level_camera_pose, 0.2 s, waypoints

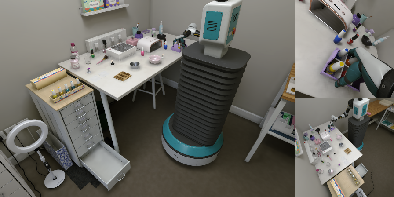R 312 687 1697, 0 100 0, -78 0 63, 96, tips 15 -11 123, 21 100 125, 4 101 125, -12 101 122, -28 93 108. Base. Camera 1456, 1 62 78, 100 -1 0
R578672674500600500422500563096t500500500i500500500m500500500r500500500l500500500 B500500500

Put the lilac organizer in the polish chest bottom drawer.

R578667674499600501423499564082t500539504i499477502m500486500r500496501
